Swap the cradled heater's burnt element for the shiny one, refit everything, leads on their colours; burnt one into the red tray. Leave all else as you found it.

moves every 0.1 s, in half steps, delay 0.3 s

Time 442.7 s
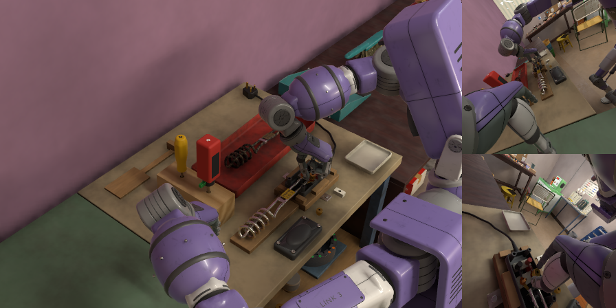C540 R557756537500600500600500493008t515533624i515567625m507544574r490540566e598689554 L491736457500600501451500413066t515508624i516398625m506457574r490460566e514699376

R499500503500610500500t500501499i500498499e553504531
R501502502499612498500t501505498i501493498m500500499r500500499
R501498502497614499500t501510496i501488497m500500497r500500497e582500538
R501500502498610501500t501509497i501490498
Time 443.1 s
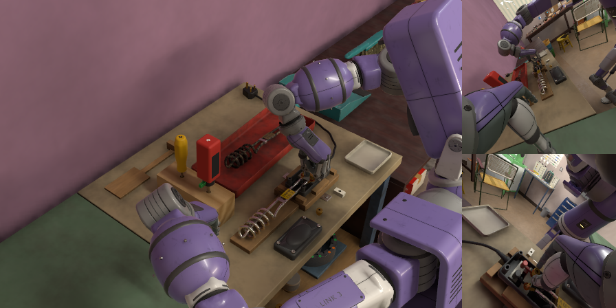C540 R556756537500600501580501440005t515535624i515567625m507544574r490540566e602691558 L491736457500600501451500413066t515508624i516398625m506457574r490460566e514699376

R501500502500612500500t502509497i501493498m500500497r500500497e598488529
R503500501500612500500t503509497i502492498m500500497r500500497
R503498501498614501500t504511497i502491498m500500497e598476515 Le499498498
R503500498498612501500i501492498m500500497r500500497
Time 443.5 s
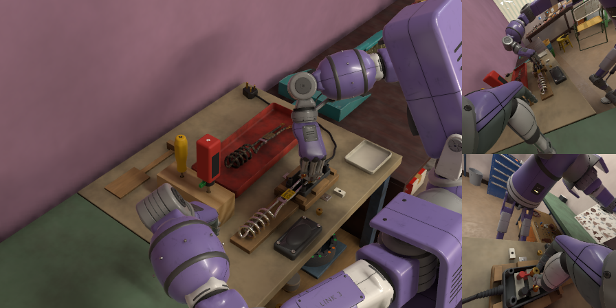C540 R556756538500600501510501400000t513537623i516561624m507544571r490540563e618691565 L491736457500600501451500413066t515508624i516398625m506457574r490460566e514699376

R503500498498594501500m500500497r500501497e561456497
R502500496498578501500t505512496i501492497m500500497
R502500496500572500500i501492497m500500497r500501498
R503500493500560500500t505512496i501492497m500500497r500501498
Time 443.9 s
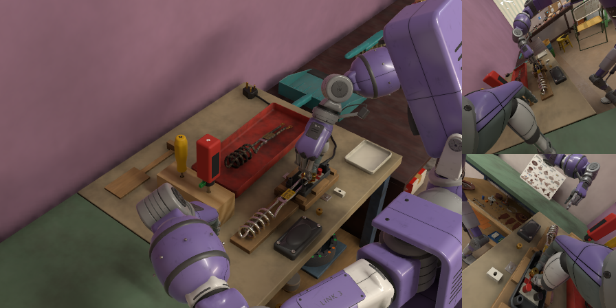C540 R556756538500600501434501425000t513538623i516559624m507544567r490540560e637686569 L491736457500600501451500413066t515508624i516398625m506457574r490460566e514698376

R503498493498548501500m500501498e483430475
R504500492500542500500t504511497i501493498r500501499e490460485
R503500491500540500500t505510497r500501499e507504503
R502500492500540500500e517538515
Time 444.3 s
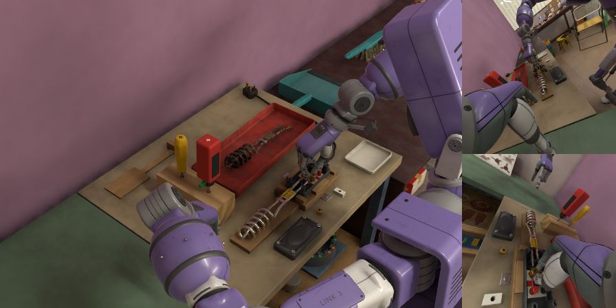C540 R556756539500600500406500466000t512540623i516557623m507544564r490542557e641673566 L491736457500600500451500413066t515508624i516398625m506457574r490460566e514699376

R501498494500532500500t507509497i501492497
R501498494500516500500
hold
Ri501493498
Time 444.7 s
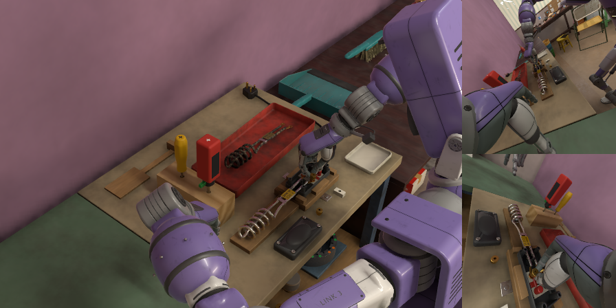C540 R557756539500600500400500495000t509542622i516557623m507545563r490543556e641672566 L491736457500600500451500413066t515508624i516398625m506457574r490460566e514698376

hold
R502500492t507506498i501494498r500500501e502510503
R500500490t506498501i500499500m499499505r500499505e503514505
Rt506490502i499506501m499499509r500498508e499512503
Rt507487503i499508502m499500507r500499507
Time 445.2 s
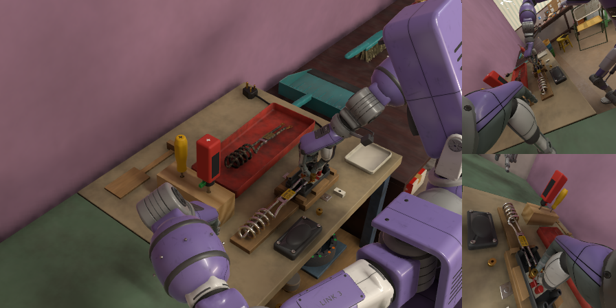C540 R557756539500600500400500499000t509543622i516556623m507545563r490543555e642673566 L491736457500600500451500413066t515508624i516398625m506457574r490460566e514699376

R502500492500490500500t508488502i499509502m500500503r500499506
R501500494500476500500t507492501i499504501m500500502e503504501
R502502499500462500500t505495500m500500502e511516505
R501502502500450500500t502498500m500500502e510528508
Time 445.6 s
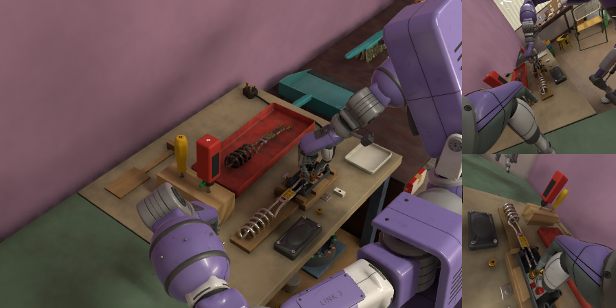C540 R556756538500600500400500499004t510533624i516561624m506544570r490541563e643676567 L491736457500600501451500413066t515508624i516398625m506457574r490460566e514698376

R501502502500444500500t500499501m500500502e510542510
R500500500501440502500t498500501e506564513
R500500500501430502500t497501500e496578512 Le500500500
R501502502500418500500t497502500m500500501
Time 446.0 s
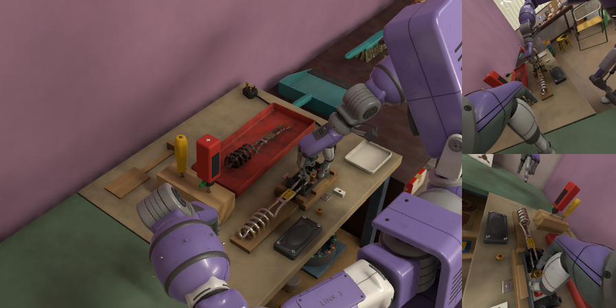C540 R557756537500600500404500474012t518527624i515565626m506544572r490541566e644678568 L491736457500600501451500413066t515508624i516398625m506457574r490460566e514698376

R501502502500408500500
R498500501501404502500
R500500500500398500500t497499500
R500500500500398500500t498498500e408510486
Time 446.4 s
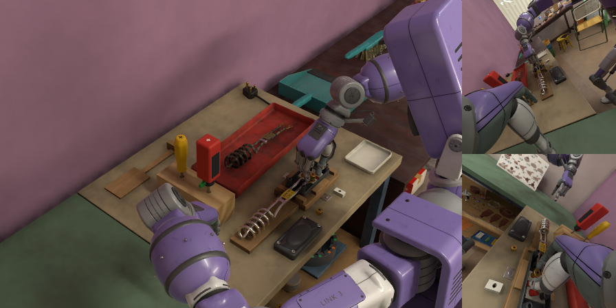C540 R557756537500600500429500429010t517529625i515565626m506544574r490541566e642692570 L491736457500600501451500413066t515508624i516398625m506457574r490460566e514698376

R500500500500398500500t499499500
R498500501501398502500t500499500e411498474
R500502500503400501500t501500500e416490470
R500502500503400501500e421484467
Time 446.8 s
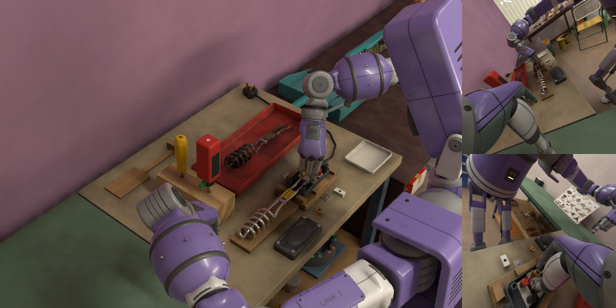C540 R557756538500600500495500400010t514529624i515565626m506543574r490541566e626698568 L491736457500600500451500413066t515508624i516398625m506457574r490460566e514699376

R498502501503398501500
R497500499503400501500e440474466
R496502498503398501500t494500500e448468468
R497500499504400502500t495498500e461456471
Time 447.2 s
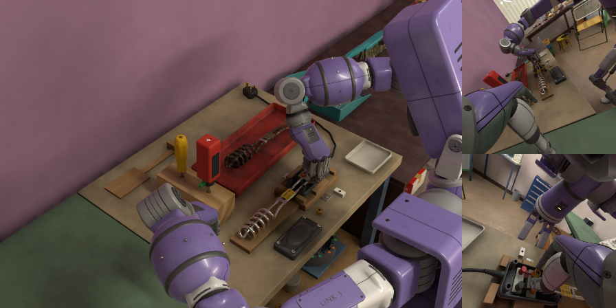C540 R557756538500600499564499424011t517528625i515565626m506543574r490541566e609697562 L491736457500600500451500413066t515508624i516398625m506457574r490460566e514698376

R498500501503428501500t498499500
R499500503503468501500t500499500e488480489
Ri501497499
Ri501496499
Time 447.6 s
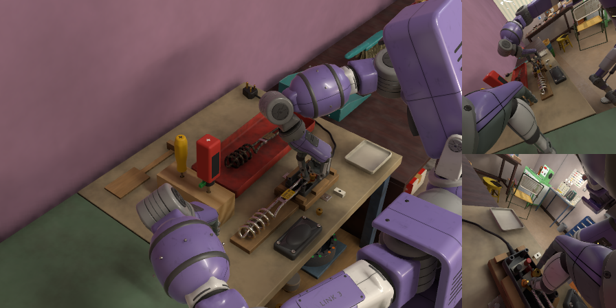C540 R557756537500600499599500487010t515530624i515566626m506544574r490541566e599690555 L491736457500600500451500413066t515508624i516398625m506457574r490460566e514698376

Rt501501500
Rt501505500i501497499
R499500506500504500500t500505500
R499500506500508500500
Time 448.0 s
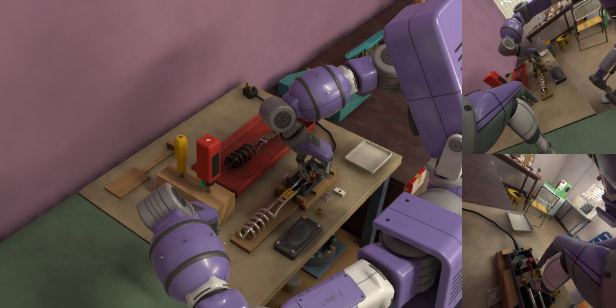C540 R557756537500600500600500502012t515529624i515568626m506544574r490541566e597688554 L491736457500600501451500413066t515508624i516398625m506457574r490460566e514698376

R499500506501512502500t500504500i501498500
R499502503501522502500t501501499i501496499
R499502503501534502500t501505498i501492498m500500498r500500499
R501500502500560500500t501509497i501488497m500500497r500500497e515504511
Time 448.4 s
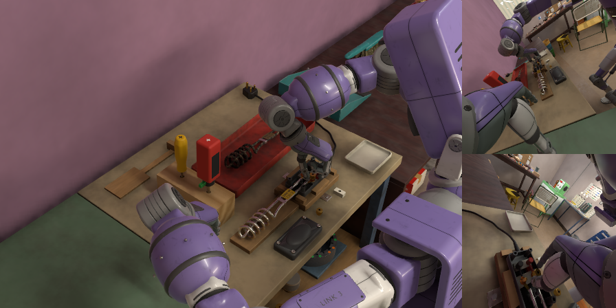C540 R557756538500600499600500498008t515533625i515569626m506544574r490541566e597688554 L491736457500600501451500413066t515508624i516398625m506457574r490460566e514698376

R501500502500590500500t501510497i501488497m500500497
R501500502500608500500m500500497r500500497e548506530
R501500502500614500500t501508498i501492498m500500497r500500497
R500500500500612500500m500500497e579504538
